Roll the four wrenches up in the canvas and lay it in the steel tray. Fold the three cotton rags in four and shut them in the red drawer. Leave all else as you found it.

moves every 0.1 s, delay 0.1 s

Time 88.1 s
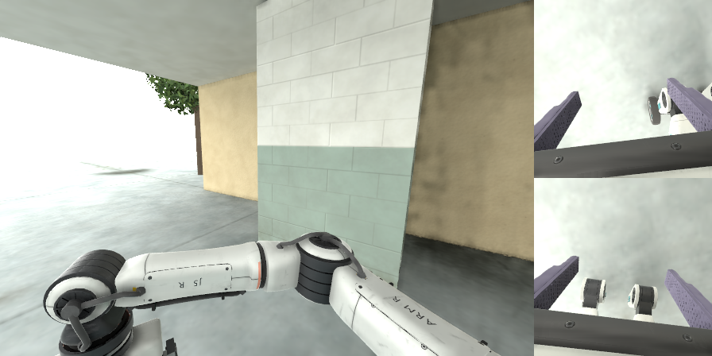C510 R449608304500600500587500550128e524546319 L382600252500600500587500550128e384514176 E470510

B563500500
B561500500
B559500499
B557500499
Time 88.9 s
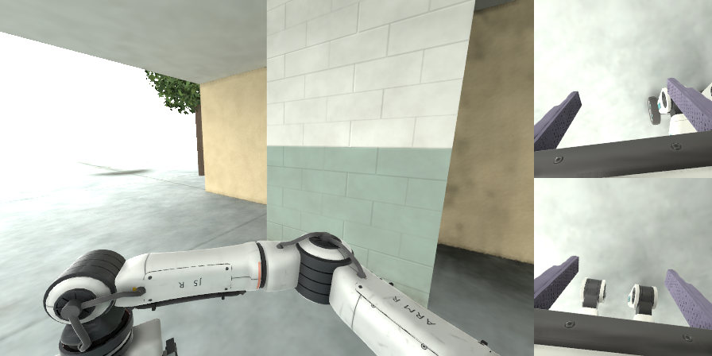C510 R449608304500600500587500550128e522546322 L382600252500600500587500550128e383514180 E470510

B544500500
B541500500
B539500500
B536500500
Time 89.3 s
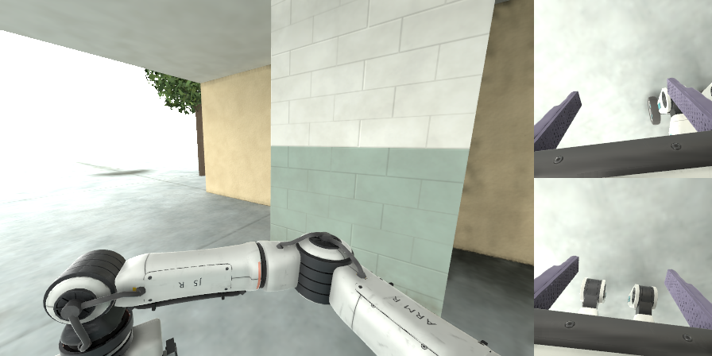C510 R449608304500600500587500550128e522546322 L382600252500600500587500550128e383514180 E470510

B532500500
B529500500
B526500500
B523500500
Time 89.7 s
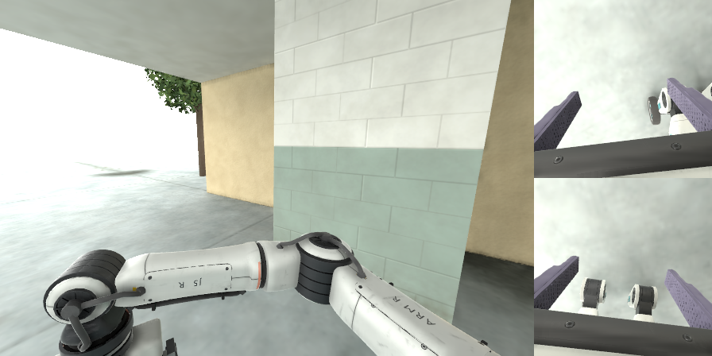C510 R449608304500600500587500550128e522546322 L382600252500600500587500550128e383514180 E470510

B520500499
B517500499
B513500500
B510500501
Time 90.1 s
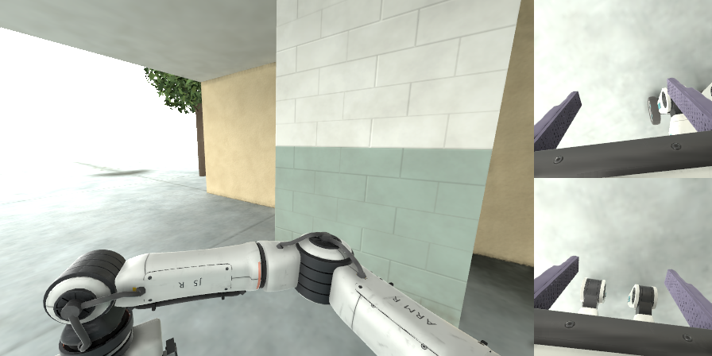C510 R449608304500600500587500550128e522546322 L382600252500600500587500550128e383514179 E470510

B506500500
hold
B502500500
B504500500
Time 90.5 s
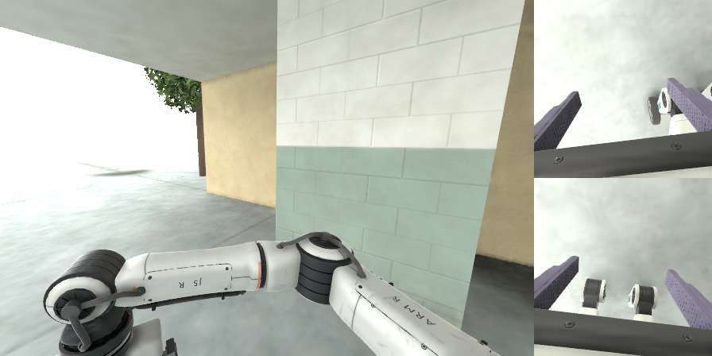C510 R449607304500600500587500550128e522546323 L382600253500600500587500550128e383514180 E470510

B507500500
B511500500
B514500500
B517500500
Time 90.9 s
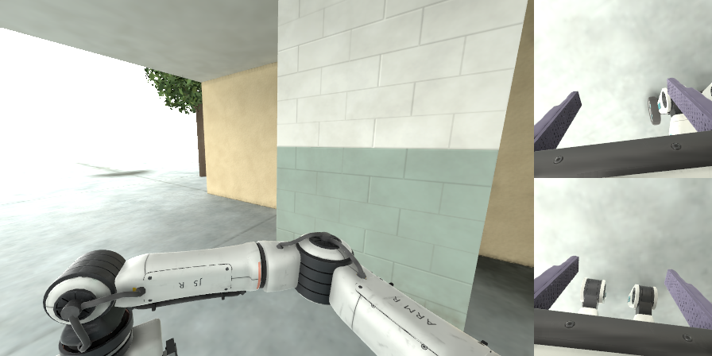C510 R449608304500600500587500550128e522546322 L382600252500600500587500550128e383514180 E470510

B520500500
B524500500
B527500500
B530500500
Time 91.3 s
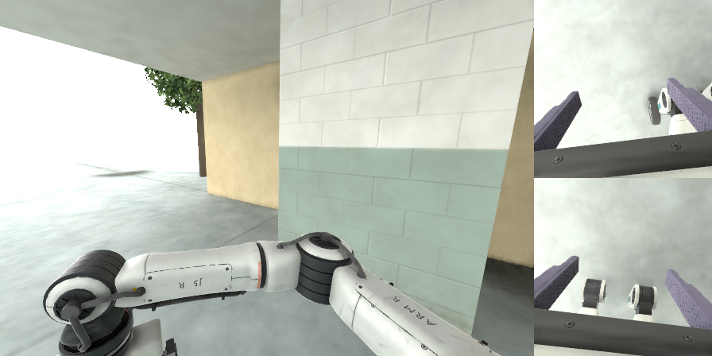C510 R449608304500600500587500550128e522546321 L382600252500600500587500550128e383514178 E470510

B533500500
B536500500
B539500500
B542500500
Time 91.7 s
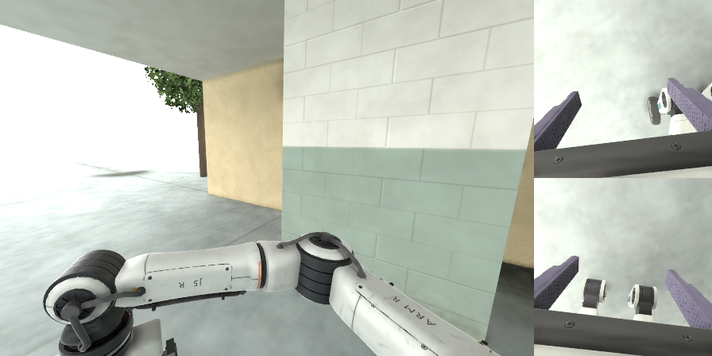C510 R449608304500600500587500550128e522546322 L382600252500600500587500550128e383514180 E470510

B544500500
B547500500
B550500500
B552500500
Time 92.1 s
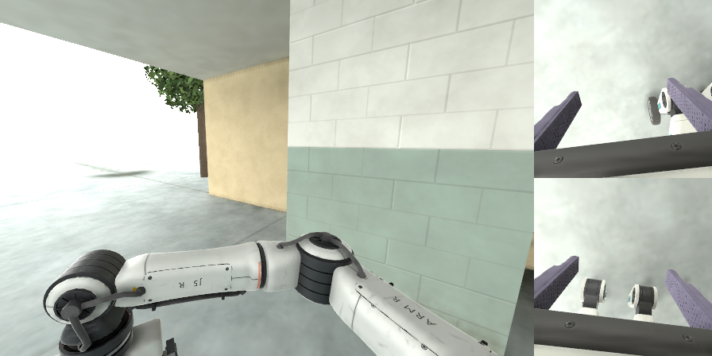C510 R449608304500600500587500550128e522546323 L382600252500600500587500550128e383514180 E470510

B554500500
B557500500
B559500500
B561500500
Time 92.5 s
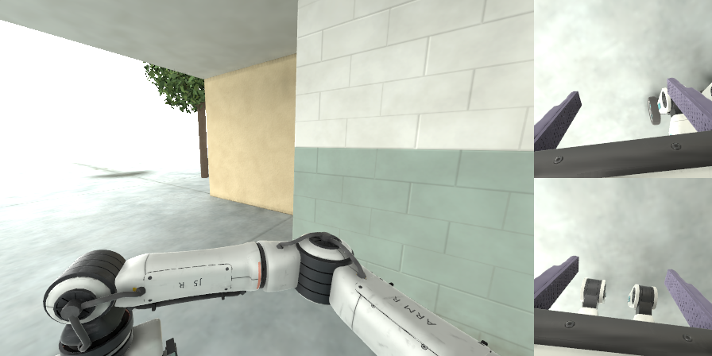C510 R449608304500600500587500550128e522546322 L382600252500600500587500550128e383514180 E470510

B563500500
B565500500
B567500500
B568500500
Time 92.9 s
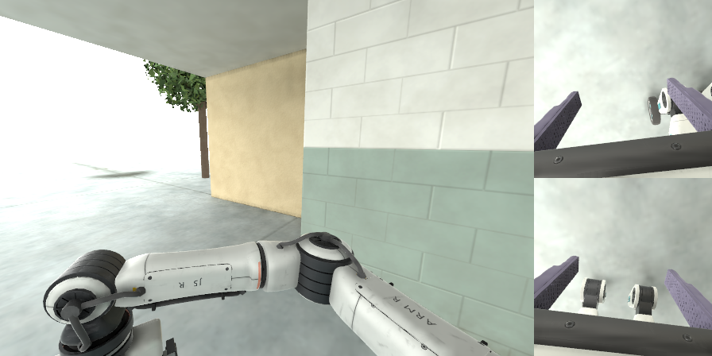C510 R449608304500600500587500550128e524546319 L382600252500600500587500550128e384514176 E470510

B570500500
B571500500
B572500500
B573500500
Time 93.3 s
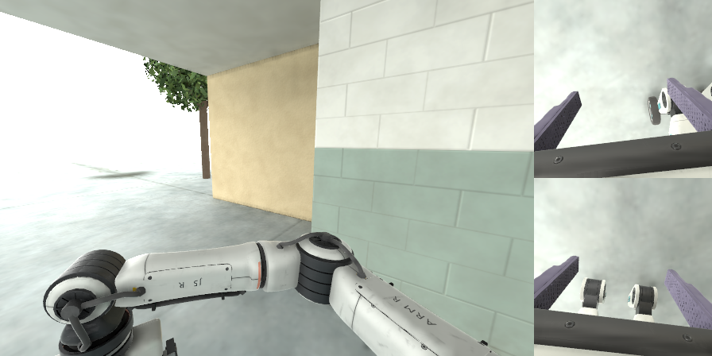C510 R449608304500600500587500550128e524546319 L382600252500600500587500550128e385514176 E470510

B574500500
B574500500
B575500500
B575500500
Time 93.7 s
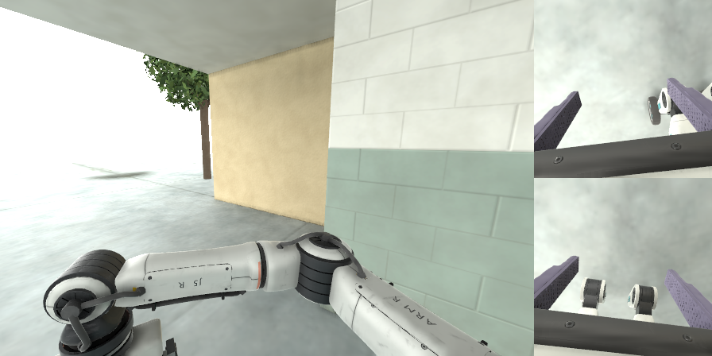C510 R449608304500600500587500550128e522546322 L382600252500600500587500550128e383514180 E470510

B576500500
B576500500
B576500500
B575500500
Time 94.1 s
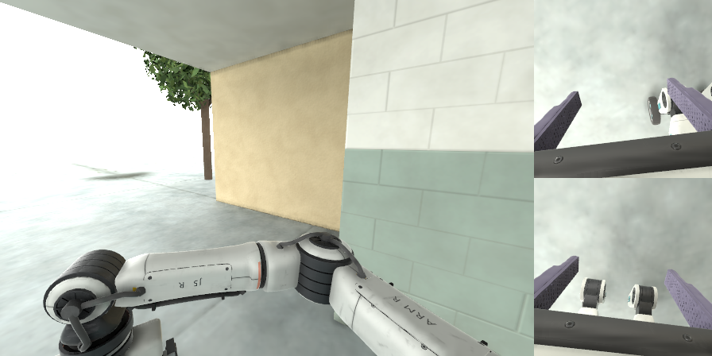C510 R449608304500600500587500550128e522546322 L382600252500600500587500550128e383514180 E470510

B575500500
B575500500
B575500500
B574500500
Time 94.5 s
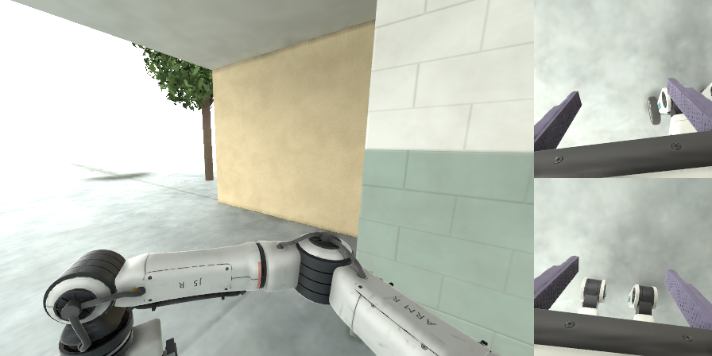C510 R449608304500600500587500550128e522546322 L382600252500600500587500550128e383514180 E470510

B572500500
B571499500
B570499500
B569500500
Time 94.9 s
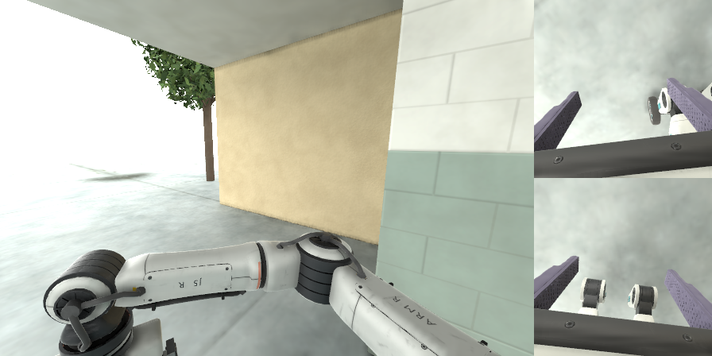C510 R449608304500600500587500550128e522546322 L382600252500600500587500550128e383514180 E470510

B568501500
B566500500
B564500500
B562500500
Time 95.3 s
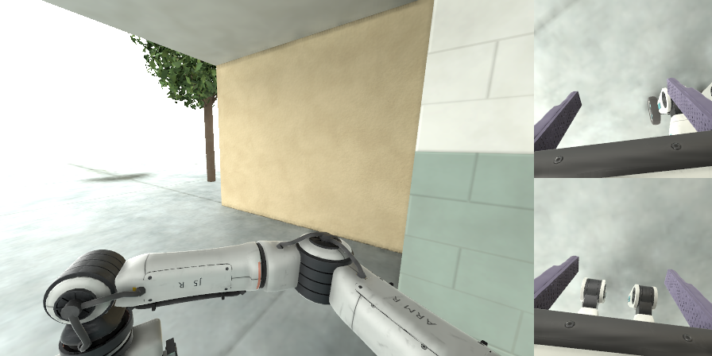C510 R449608304500600500587500550128e524546319 L382600252500600500587500550128e384514177 E470510

B561500500
B559500500
B556500499
B553500499
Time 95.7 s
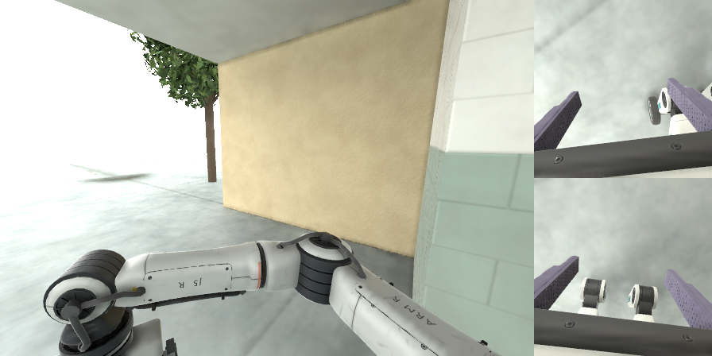C510 R449608304500600500587500550128e522546322 L382600252500600500587500550128e383514180 E470510

B551500500
B549500501
B547500500
B544500500
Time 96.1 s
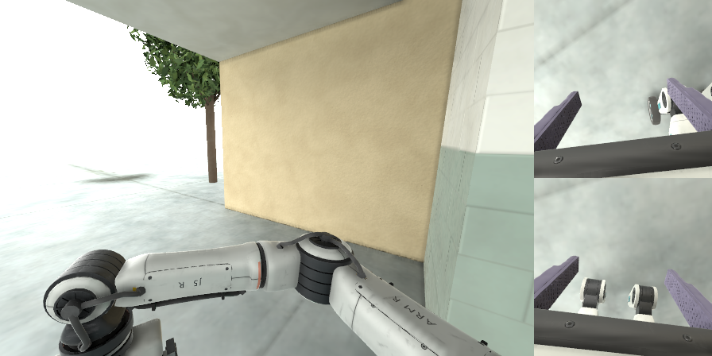C510 R449608304500600500587500550128e522546322 L382600252500600500587500550128e383514180 E470510

B541500500
B537500500
B534500500
B532500500
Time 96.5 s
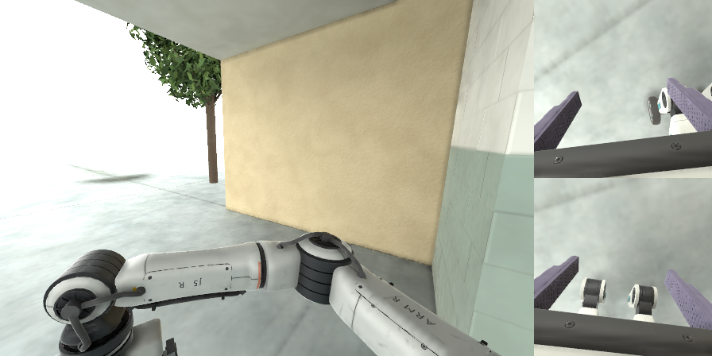C510 R449608304500600500587500550128e523546321 L382600252500600500587500550128e384514178 E470510

B529500500
B526500500
B523500500
B519500500
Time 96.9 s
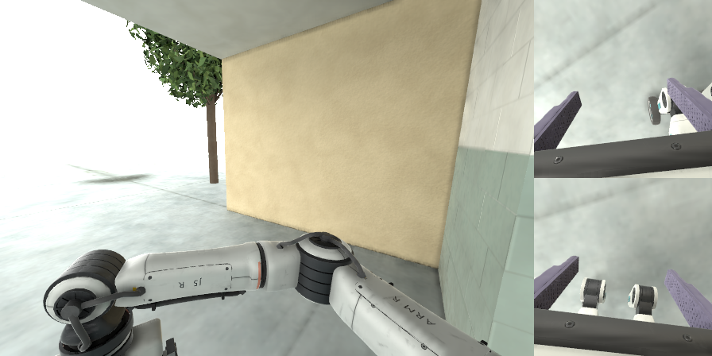C510 R449608304500600500587500550128e522546322 L382600252500600500587500550128e383514180 E470510

B516500500
B513500500
B509500500
B506500500
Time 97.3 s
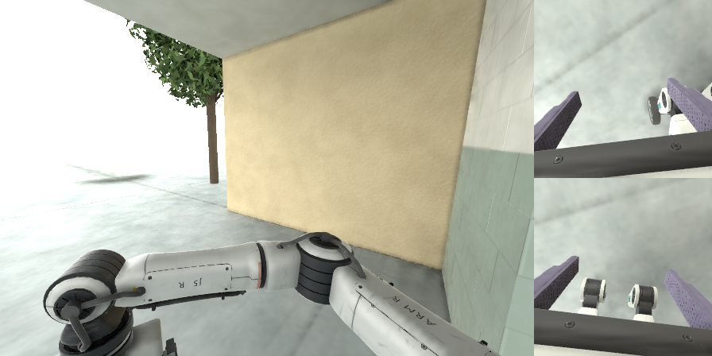C510 R449608304500600500587500550128e522546322 L382600252500600500587500550128e383514179 E470510

hold
hold
hold
hold
